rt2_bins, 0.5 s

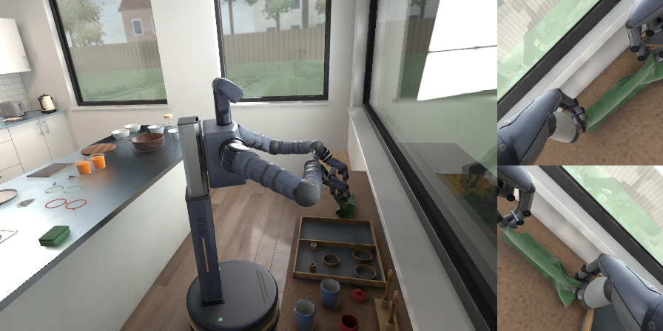R 535 -208 75, 13 -4 -99, 96 -25 14, 0, tips 15 40 123, 24 53 125, 6 53 125, -10 43 56, -22 42 51. L 616 -31 76, 12 -8 -99, -82 56 -14, 0, tips 15 -41 122, 23 -54 124, 5 -52 124, -10 -43 56, -22 -42 51. Base. Camera -25 -1355 768, 12 92 -37, 99 -15 -7

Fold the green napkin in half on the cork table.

0 95 143 96 128 128 128 255 128 128 128 128 128 128 128 128 128 128 128 128 128 128 128 94 143 96 128 128 128 255 128 128 128 128 128 128 128 128 128 128 128 128 128 128 128 128 128 128
